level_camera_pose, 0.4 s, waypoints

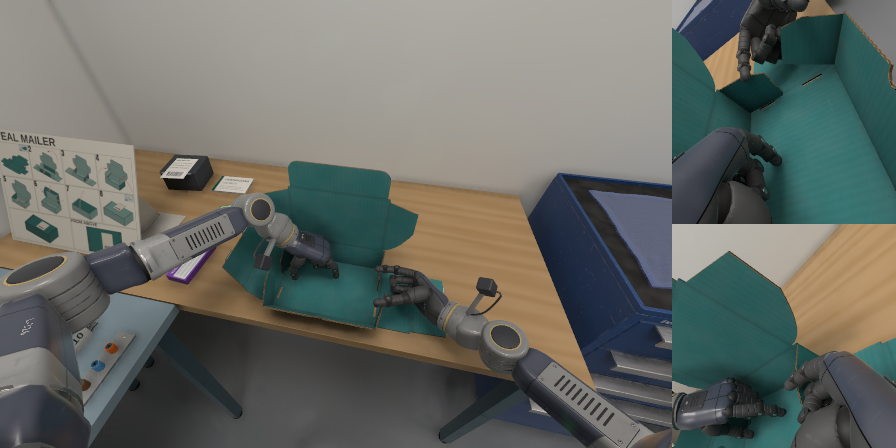R 94 503 335, -98 6 16, 17 28 94, 66, tips 15 -12 123, 16 96 126, 6 43 74, -10 40 66, -21 39 60. L -50 572 403, 0 100 1, -100 0 -4, 59, tips 14 3 124, 15 -97 125, 6 -44 73, -10 -41 65, -21 -40 58. Base. Camera 587, 0 70 72, 100 0 0
R523626334402506516517528594066t500500500i500500500m500500500r500500500l500500500 L487643351500600501400500496059t500500500i500500500m500500500r500500500l500500500 B500500500

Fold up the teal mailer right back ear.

R524630334402508518518513597068i497504499l500500499 L487647350500600500400500496044t502496501i500504501m500500499
